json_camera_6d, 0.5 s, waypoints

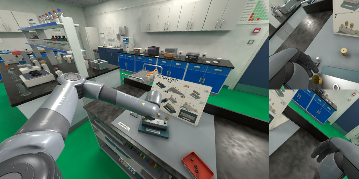R 555 234 313, -1 85 52, 59 -42 69, 56, tips 17 11 124, 27 83 125, 6 83 124, -16 83 121. L 69 178 611, 7 90 44, 48 36 -80, 27, tips 17 -25 124, 25 -68 125, 6 -68 124, -13 -40 67. Base. Camera 583, 0 -85 -52
{"right": {"position": [0.555, 0.234, 0.313], "rotation": [-0.804, -0.316, 0.503, 0.594, -0.415, 0.689], "gripper": 0.056, "thumb": [0.017, 0.011, 0.124], "index": [0.027, 0.083, 0.125], "middle": [0.006, 0.083, 0.124], "ring": [-0.016, 0.083, 0.121]}, "left": {"position": [0.069, 0.178, 0.611], "rotation": [0.872, -0.267, 0.409, 0.484, 0.357, -0.799], "gripper": 0.027, "thumb": [0.017, -0.025, 0.124], "index": [0.025, -0.068, 0.125], "middle": [0.006, -0.068, 0.124], "ring": [-0.013, -0.040, 0.067]}, "base": [0.000, 0.000, 0.000]}

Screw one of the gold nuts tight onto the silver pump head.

{"right": {"position": [0.555, 0.233, 0.313], "rotation": [-0.804, -0.317, 0.503, 0.594, -0.415, 0.689], "gripper": 0.056, "thumb": [0.017, 0.011, 0.124], "index": [0.027, 0.082, 0.125], "middle": [0.006, 0.083, 0.124], "ring": [-0.015, 0.084, 0.121]}, "left": {"position": [0.068, 0.183, 0.613], "rotation": [0.337, -0.496, 0.800, 0.935, 0.077, -0.346], "gripper": 0.016, "thumb": [0.016, -0.026, 0.123], "index": [0.025, -0.059, 0.125], "middle": [0.006, -0.059, 0.124], "ring": [-0.013, -0.040, 0.067]}, "base": [0.000, 0.000, 0.000]}
